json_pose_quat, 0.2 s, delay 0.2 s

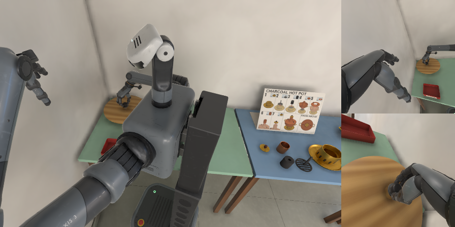R 506 -402 851, 0 -1 -100, 58 81 -1, 26, tips 17 25 124, 25 67 125, 6 67 124, -14 43 56. L 361 149 1381, 0 -33 -94, -77 61 -21, 96, tips 17 13 122, 29 -106 123, 6 -107 125, -18 -107 121. Base. Camera -117 413 1678, 23 -70 -68, -94 -35 5
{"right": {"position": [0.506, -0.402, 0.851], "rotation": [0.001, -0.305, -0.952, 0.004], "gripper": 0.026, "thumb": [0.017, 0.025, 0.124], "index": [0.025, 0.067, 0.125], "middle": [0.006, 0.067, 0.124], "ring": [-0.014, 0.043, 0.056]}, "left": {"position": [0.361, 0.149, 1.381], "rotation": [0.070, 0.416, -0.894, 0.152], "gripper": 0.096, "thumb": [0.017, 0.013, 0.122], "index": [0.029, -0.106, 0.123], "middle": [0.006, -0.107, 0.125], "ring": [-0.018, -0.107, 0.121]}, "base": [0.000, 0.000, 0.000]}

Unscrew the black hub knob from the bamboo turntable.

{"right": {"position": [0.507, -0.402, 0.852], "rotation": [0.001, -0.326, -0.945, 0.004], "gripper": 0.029, "thumb": [0.017, 0.023, 0.124], "index": [0.025, 0.070, 0.125], "middle": [0.006, 0.069, 0.124], "ring": [-0.014, 0.042, 0.056]}, "left": {"position": [0.360, 0.149, 1.381]}}
